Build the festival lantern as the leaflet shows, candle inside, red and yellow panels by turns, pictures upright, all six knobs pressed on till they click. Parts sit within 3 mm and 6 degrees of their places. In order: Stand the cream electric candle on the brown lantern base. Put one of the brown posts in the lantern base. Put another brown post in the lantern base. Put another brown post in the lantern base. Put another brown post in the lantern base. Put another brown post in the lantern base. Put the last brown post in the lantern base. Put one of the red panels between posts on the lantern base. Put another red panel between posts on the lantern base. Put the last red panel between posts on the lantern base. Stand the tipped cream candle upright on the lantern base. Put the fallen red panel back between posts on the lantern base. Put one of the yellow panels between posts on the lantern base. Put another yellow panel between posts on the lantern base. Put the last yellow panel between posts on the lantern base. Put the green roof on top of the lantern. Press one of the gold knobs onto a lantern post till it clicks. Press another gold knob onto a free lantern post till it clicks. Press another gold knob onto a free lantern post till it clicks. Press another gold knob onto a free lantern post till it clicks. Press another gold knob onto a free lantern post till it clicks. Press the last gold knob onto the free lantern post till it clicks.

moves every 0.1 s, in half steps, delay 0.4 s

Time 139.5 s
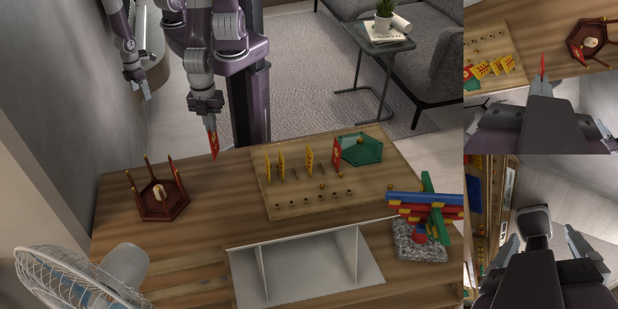C544 R385709565500600501437499578094e391583577 L461673456501600500404501529003e474567509

L389494510500514502500
L389492512500516502500
L388492514500516502500
L390496514499514504500
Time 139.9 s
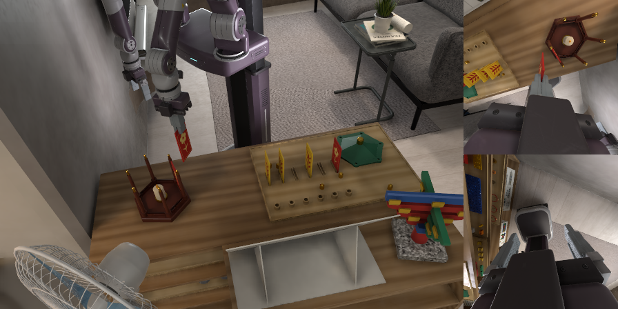C544 R385709565500600501437499578094e391583577 L437672456501600500408501539003e463570508

L400504516500514502500
L410508516500512502500
L427532514500510502500
L449568512500508502500
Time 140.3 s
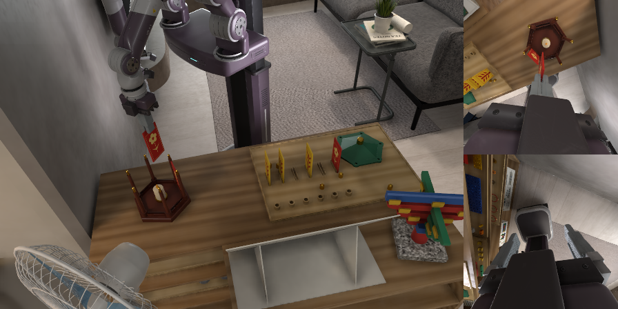C544 R385709565500600501437499578094e391583577 L416670458501600500412501548003e454573508

L470596511
L489606508
L499606506
L501598506
